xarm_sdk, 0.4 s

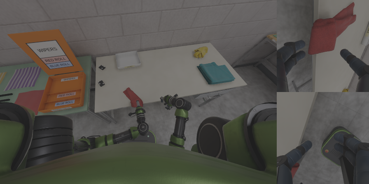R 381 -231 882, 14 2 -99, -75 -65 -12, 43, tips 0 -30 145, 12 29 147, -12 29 147. L 362 3 877, 65 12 -75, 74 13 66, 69, tips 0 44 145, 12 -42 147, -12 -43 146. Base. Head 0 62. Camera 95 0 1645, 47 0 -88, 0 -100 0
right.set_servo_cartesian([381.4, -230.7, 881.7, -173.3, -4.2, -49.9])
right.set_gripper_position(287)
right.move_thumb(0.0, -30.5, 145.2)
right.move_index(11.5, 29.1, 146.9)
right.move_middle(-11.5, 29.2, 146.8)
left.set_servo_cartesian([362.4, 3.4, 876.9, 138.7, 0.1, 100.2])
left.set_gripper_position(467)
left.move_thumb(0.0, 43.9, 145.4)
left.move_index(11.5, -42.5, 146.9)
left.move_middle(-11.5, -42.5, 146.4)
base.move(0.0, 0.0, 0.0)
head.move(0.0, 62.0)

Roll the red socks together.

right.set_gripper_position(283)
right.move_thumb(0.0, -30.7, 145.1)
right.move_index(11.5, 28.6, 147.4)
right.move_middle(-11.5, 28.5, 146.1)
left.set_servo_cartesian([347.4, 0.8, 849.0, 121.6, -0.1, 99.9])
left.set_gripper_position(470)
left.move_thumb(0.0, 44.1, 145.4)
left.move_index(11.5, -42.8, 146.9)
left.move_middle(-11.5, -42.8, 146.4)
base.move(-0.2, 0.0, 0.0)
